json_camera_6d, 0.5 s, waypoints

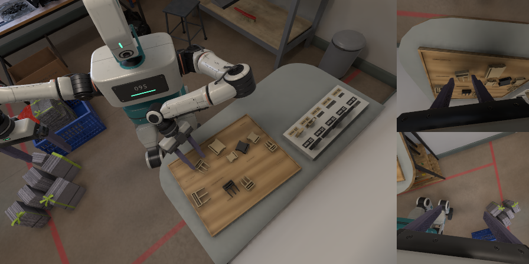R -520 74 718, 11 49 87, -97 25 -2, 128. L -6 116 842, 54 70 46, 63 -71 32, 53. Base. Camera 833, -11 -49 -87
{"right": {"position": [-0.520, 0.074, 0.718], "rotation": [0.228, 0.836, -0.500, -0.968, 0.252, -0.020], "gripper": 0.128}, "left": {"position": [-0.006, 0.116, 0.842], "rotation": [-0.551, -0.118, 0.826, 0.632, -0.705, 0.321], "gripper": 0.053}, "base": [0.000, 0.000, 0.000]}

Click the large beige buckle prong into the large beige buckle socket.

{"right": {"position": [-0.520, 0.074, 0.718], "rotation": [0.228, 0.836, -0.500, -0.967, 0.252, -0.020], "gripper": 0.128}, "left": {"position": [-0.004, 0.126, 0.859], "rotation": [-0.555, -0.116, 0.824, 0.629, -0.706, 0.325], "gripper": 0.053}, "base": [0.000, 0.000, 0.000]}
